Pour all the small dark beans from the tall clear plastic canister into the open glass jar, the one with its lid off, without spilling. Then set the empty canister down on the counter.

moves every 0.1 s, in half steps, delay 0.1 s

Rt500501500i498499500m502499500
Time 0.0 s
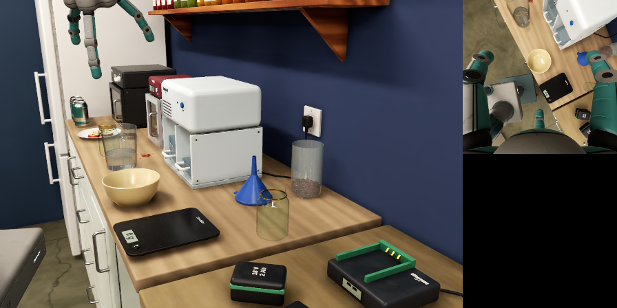C518 R427515504505590542586518452185t500394679i591553679m409553679e341491419

Rt500500499i496498501m500500499
Rt500515505i484491505m501500499
Rt500517506i484491505m502499500
Rt500515504i484491504m503498500
Rt500507501i489493502m504497500
Rt500505500i492495500m503498500
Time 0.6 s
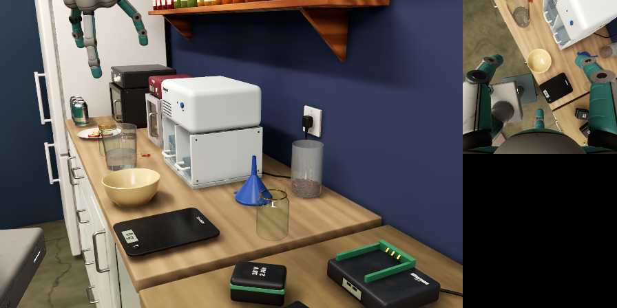C518 R427515504505590542586518452162t500413684i572542684m413550679e341491419

Rt500506500i493496500
Rt500507500i494497499
Rt500507500i494497499
Rt500507500i494497499
Rt500507499i495497499
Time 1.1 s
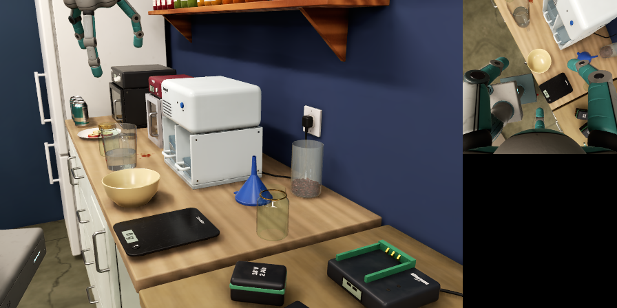C518 R427515504505590542586518452144t500423684i561535684m415549679e341491419

Rt500507499i495497499
Rt500505499
R506502501500496498500t500505499i496498499
R514506501499490494500t500506499i497498499
R522512501498484489500t500506498i497498498
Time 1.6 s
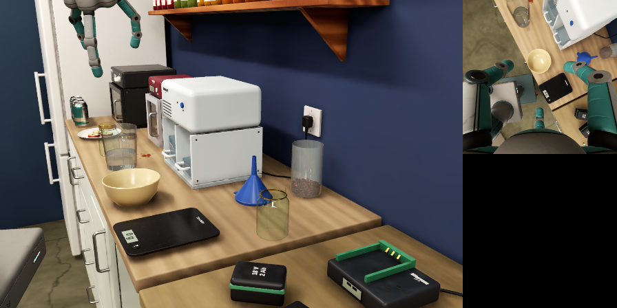C518 R428516504505590543587517454133t500433683i554532682m415549679e342491419

R530516503499480485500t500506498i497498498
R536522502500474482500t500506498i497498498
R538522502498472479500t500507498i496498498
R540522503497472479500
R540522503497470477500
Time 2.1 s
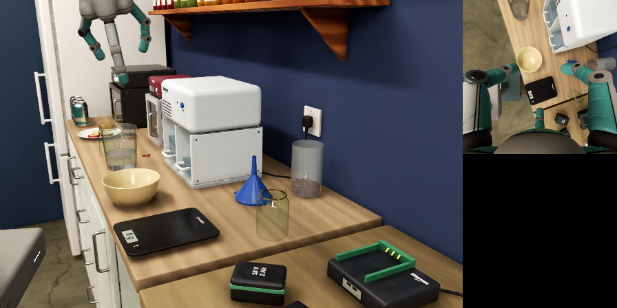C518 R437521505509590543597502475121t500443679i549528679m415549679e344490422

R540522503497470477500
R540522503497472479500
R540522503497472479500
R538520502497470479500
R538520502495470478500
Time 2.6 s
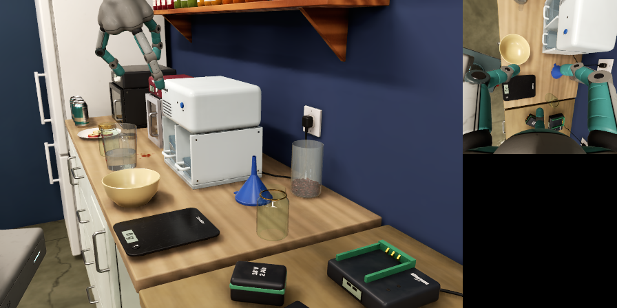C518 R448527506515589543598481504120t500445679i548528679m415549679e347490426

R538522504495472478500
R538522502495472478500
R538522502495472478500
R538520504495472478500
R536520504493472478500
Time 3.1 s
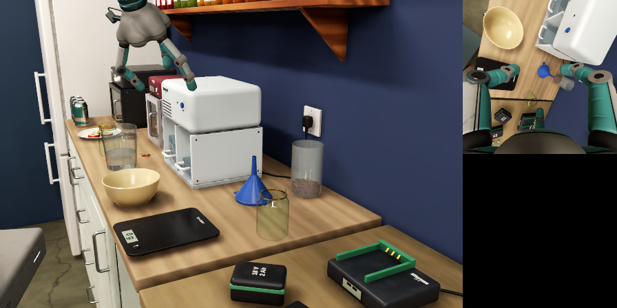C518 R459533507521587544587463532120t500445679i548528679m415549679e351490429

R536520502493472478500
R536520502493472478500
R536520504493472478500
R536520504493472478500
R534522503490472479500
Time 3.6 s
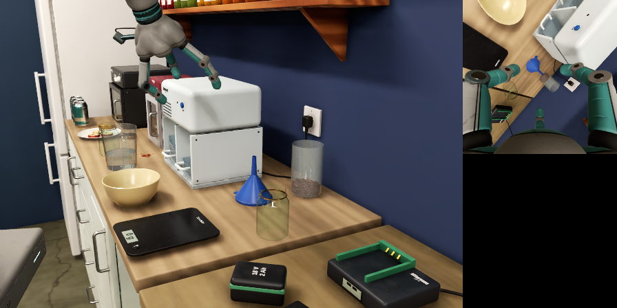C518 R470539507527586544565450557120t500445679i548528679m415549679e355490432

R534522503490474479500
R534520503491474477500
R534518501491472477500
R534520503491472477500
R534520503489474477500
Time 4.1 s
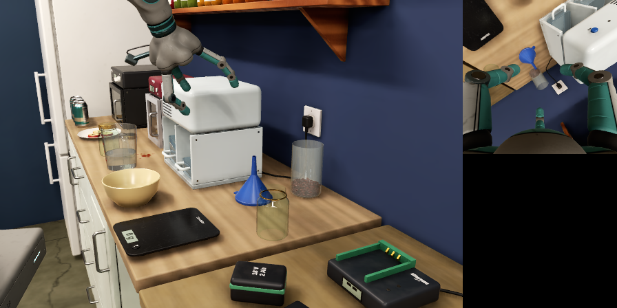C518 R480545508532584544536446576120t500445679i548528679m415549679e360491435

R534518503488474479500
R532518505488474479500
R532520505488474479500
R532520503488474479500
R532520503488474479500
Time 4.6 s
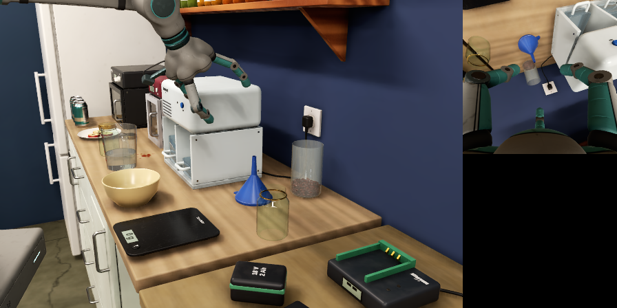C518 R489550509538582543504452588120t500445679i548528679m415549679e365492438

R532518503487474477500
R532518503487474477500
R532518503486474479500
R530520505486474479500
R530518505486476479500
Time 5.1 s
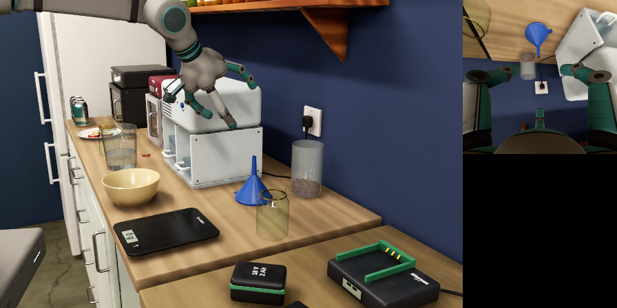C518 R498555510543579543472466590120t500445679i548528679m415549679e369493440

R530518505484476478500
R530518505484474478500
R530518505484476478500
R528518502484476478500
R528518504484476480500
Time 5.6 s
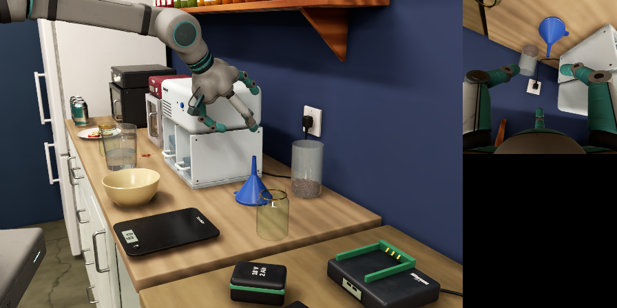C518 R507560512549576542446488583120t500445679i548528679m415549679e374494443

R530518505484476480500
R528516504482476478500
R528518504482476478500
R528518504482476480500
R526518504482478480500
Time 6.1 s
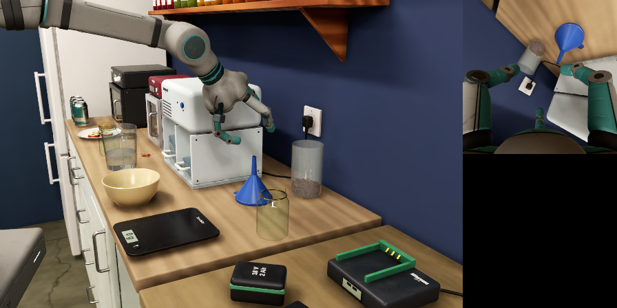C518 R515566513553573542428514568120t500445679i548528679m415549679e379497446

R526516504482478478500
R525518506482478478500
R526516504480478479500
R526516504480478479500
R525516506480478479500
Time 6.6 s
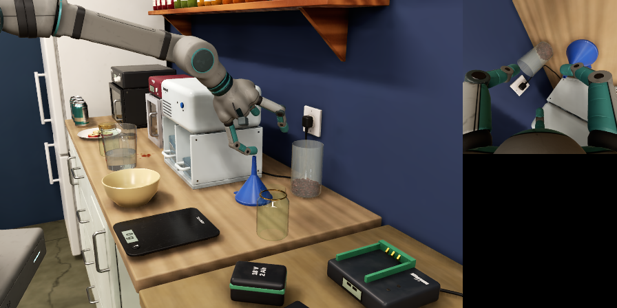C518 R523570514558570541420540545120t500445679i548528679m415549679e384499448

R525516506480478479500
R523516505480480479500
R522516503482480482500
R518512504483482484500
R516510502487488487500
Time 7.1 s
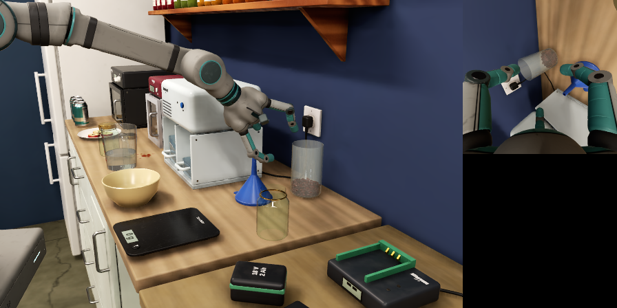C518 R529574515563567540423561519120t500445679i548528679m415549679e388502451

R510506502493494492500
R504502501498498498500
hold
R498500498500500500500
hold
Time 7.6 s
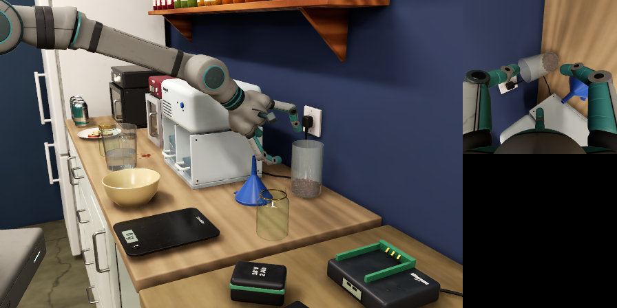C518 R531576515564566540425565513120t500445679i548528679m415549679e389502451

R500498500
hold
hold
R500498500
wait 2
R502502500
R512512509
R525524516
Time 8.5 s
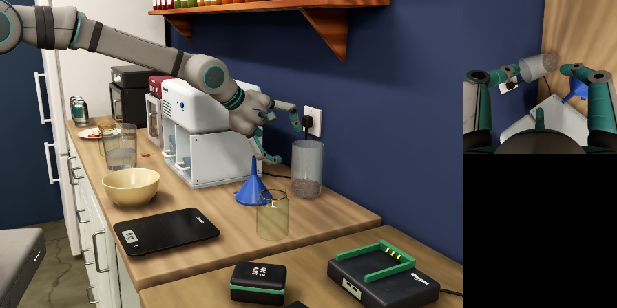C518 R532576516564566540425565513120t500445679i548528679m415549679e390503452

R536538524
R543544528
R550552532
R554554534
R552556534
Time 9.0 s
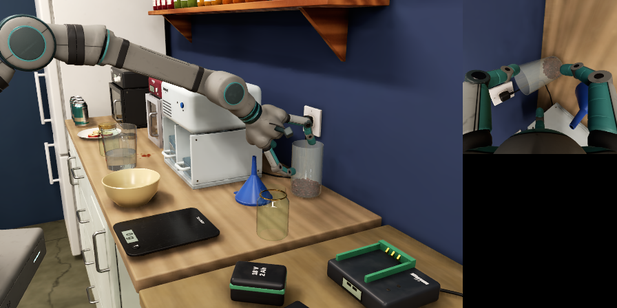C518 R545589524563566540425565513120t500445679i548528679m415549679e404513460

R550552534
R545544528
R536536524
R527524518
R518518512
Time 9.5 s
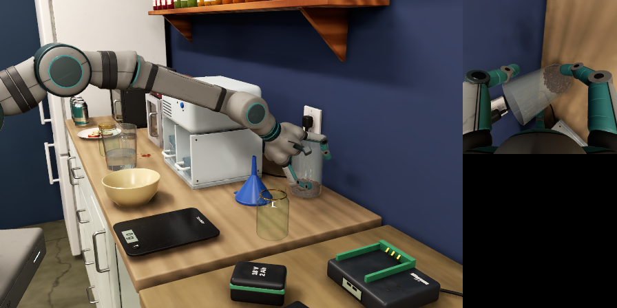C518 R556601531564566540425565513120t500445679i548528679m415549679e415525467

R509510504
hold
R500498500
hold
Rt500512500i493496500m505497500
Rt500510501i495497501m506497501
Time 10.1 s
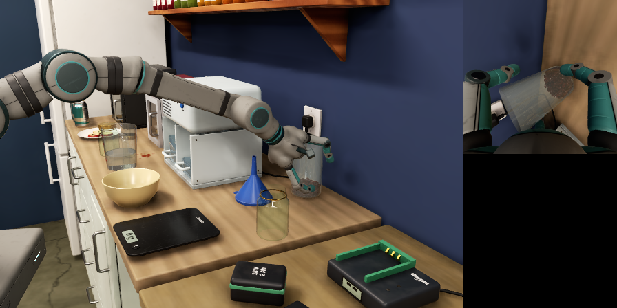C518 R557602532564566540425565513119t500445679i548528679m415549679e416527467

Rt500510501i495497502m506496501
Rt500511500i494496501m506497501
Rt500511499i493496500m505497500
Ri492495499m504498500
Ri492495499m504498500
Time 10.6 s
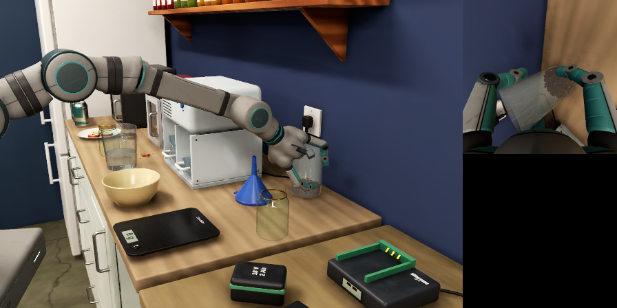C518 R557602532564566540425565513091t500464679i538522680m425543680e416527467

Rt500503499i493496499m504498500
Rt500504499m504498500
Rm504497500
Rt500504499i497498500m505497500
Ri496497500m505496500
Rt500502498i494497499m506496500
Ri494497498m508494500
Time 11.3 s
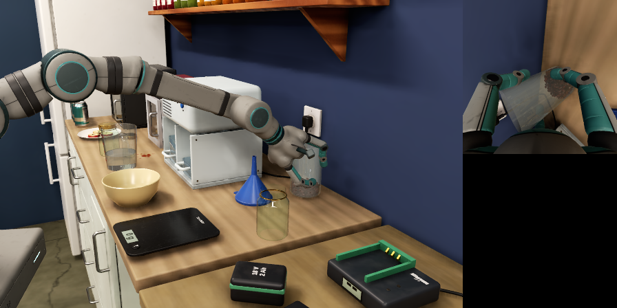C518 R557602532564566540425565513081t500466678i529516680m427542679e416527467

Rt500501499i494498497m509493501
Rt500506498i490495496m509496501
Rt500514495i482491492m519490501
Rt500519492i476487487m528485500
hold
Ri479492490m529483500
Rt500514494i482497492m528482500
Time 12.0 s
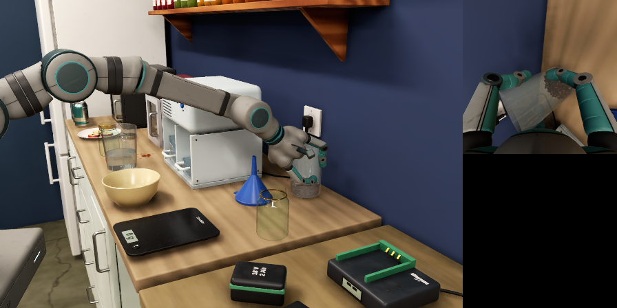C518 R557602532564566540425565513073t500471677i524509676m428543679e416527467

R500494500i481498492m527482500
R500482500498500500500
R500462498
R499442494497500497500
R500426484490500498500t500512495i481498492m527480500
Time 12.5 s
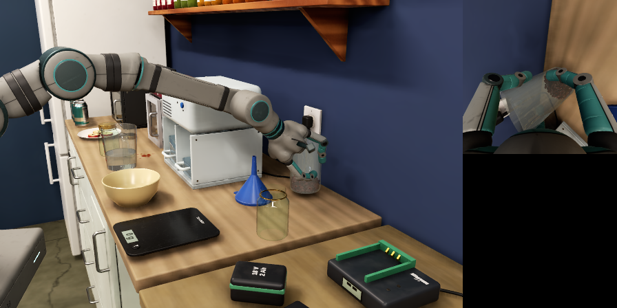C518 R557595531565566538426566512073t500472677i524511677m427543679e414524467

R500416473484500497500
R501410457480500496500
R498422442474500496500
R498430428469500493500i481498492
R494446417465500492500
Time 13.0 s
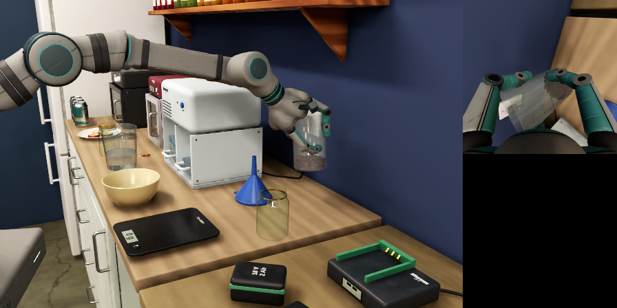C518 R557574517567570524429570496073t500473677i523512677m425542679e409516463

R491460410464500494500
R490470408464500494500
R486480405465500492500t499511495i482499492m529483499
R482486404465502492500
R476490403466502495500t499510496
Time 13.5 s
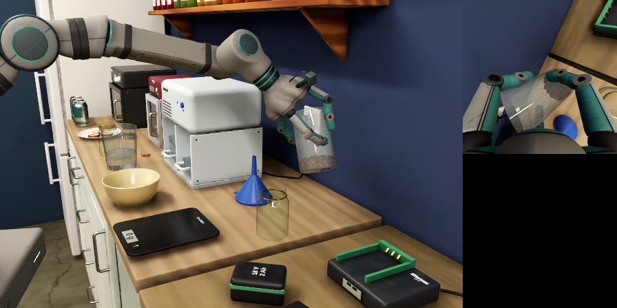C518 R553566491572569500433569473073t500474676i522513677m424542678e401509455

R472492406468500495500
R467496407469500493500
R463502408471500494500t499509496i483498493m530484500
R459502409471500494500t499509496m530485500
R454506412468502495500t499508496i484498493
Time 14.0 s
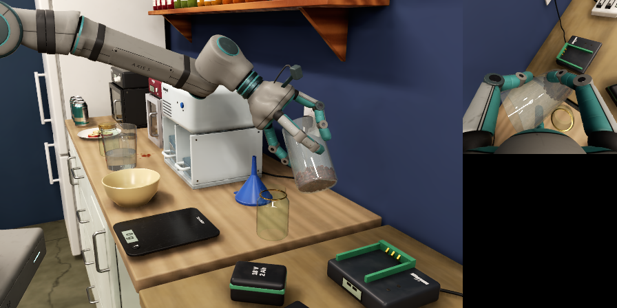C518 R544565464576562481438562453073t500474676i522514677m424542678e388502446

R451510424466502495500t499508496
R454514439465500492500t499508496
R462516459465500492500t498508496m530485500
R472516479468502495500t498508496i484499493
R482512496474500496500t498507497
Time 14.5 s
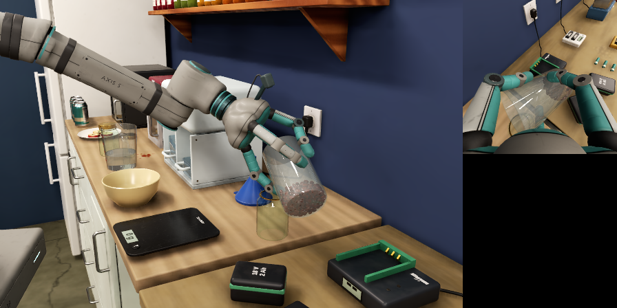C518 R533569449579549463440548436073t500474676i522514677m424543678e379502441

R489510506480500496500t498507497
R494506507486500497500t498507497
Rt498507497m530485500
Rt498507497
Rt498507497
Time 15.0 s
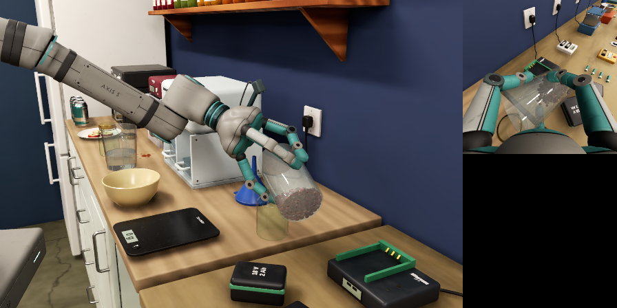C518 R531570450580543458442542431073t500474676i522514677m424543678e380503442

Rt498507497
Rt498507497m530486500
Rt498507497
R498500500t498507497
Rt498507497
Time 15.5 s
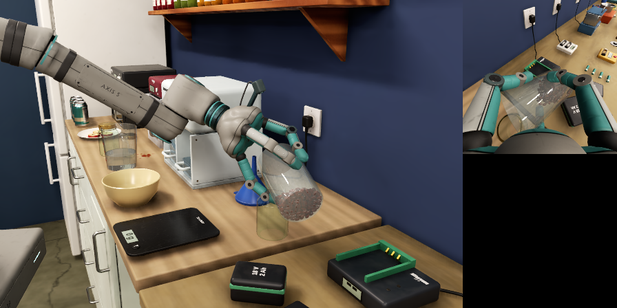C518 R531570450580543459442542431073t500474676i522514677m424543678e380503442

Rt498507497
Rt498507497
Rt498507497
Rt498507497m530486500
R500498500498500500500t498507497
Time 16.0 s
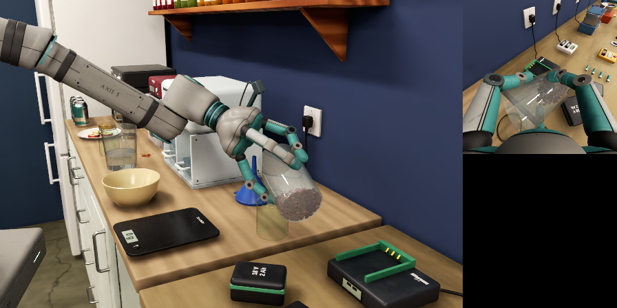C518 R531570450580543459441542431073t500474676i522514677m424543678e380503442

R499498504494500499500t498507497
R498500510488500497500t498506497
R499502514482500496500t498506497
R499502514479500493500t498506497
R498502518477498493500t498506497m530487500
